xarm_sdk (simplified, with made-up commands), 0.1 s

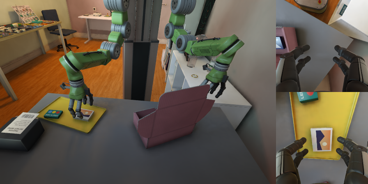R 418 -411 51, 0 0 -100, -92 40 0, 83, tips 19 -50 146, 18 50 146, -18 49 146, -18 -50 146. L 504 229 142, 0 0 -100, -17 98 0, 66, tips 19 41 147, 18 -41 147, -18 -41 147, -18 41 147. Base. Camera 987 -275 541, -80 21 -57, 21 98 6
right.set_servo_cartesian([417.8, -411.2, 51.5, 179.8, 0.0, -113.6])
right.set_gripper_position(561)
right.move_thumb(18.7, -49.7, 146.3)
right.move_index(18.4, 49.6, 146.3)
right.move_middle(-18.4, 49.5, 146.4)
right.move_ring(-18.4, -49.6, 146.4)
left.set_servo_cartesian([504.1, 229.4, 141.9, 180.0, 0.0, -170.0])
left.set_gripper_position(445)
left.move_thumb(18.9, 41.2, 146.8)
left.move_index(18.4, -40.9, 146.8)
left.move_middle(-18.4, -41.1, 146.7)
left.move_ring(-18.4, 40.9, 146.8)
base.move(0.0, 0.0, 0.0)

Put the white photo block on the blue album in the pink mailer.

right.set_servo_cartesian([417.5, -412.0, 25.0, 180.0, 0.0, -113.6])
right.set_gripper_position(564)
right.move_thumb(18.7, -50.5, 146.2)
right.move_index(18.4, 49.9, 146.3)
right.move_middle(-18.4, 50.1, 146.4)
right.move_ring(-18.4, -49.9, 146.4)
left.set_servo_cartesian([504.1, 229.5, 141.8, 180.0, 0.0, -170.0])
left.set_gripper_position(447)
left.move_thumb(18.9, 41.2, 147.2)
left.move_index(18.4, -41.2, 146.8)
left.move_ring(-18.4, 41.2, 146.9)
